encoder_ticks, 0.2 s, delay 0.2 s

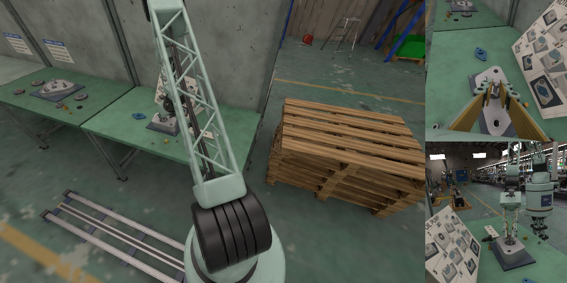R joints 48 55 111 153 32 9, 716 -646 106, 62 -33 -71, -47 -88 0, 21. Torso joints 228. Base. Camera 11 135 859, 27 -64 -72, -92 -38 0
2597,2674,3310,3785,2409,2155,21,228,0,0,2048

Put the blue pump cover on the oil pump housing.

2597,2670,3313,3784,2409,2155,29,228,0,0,2048
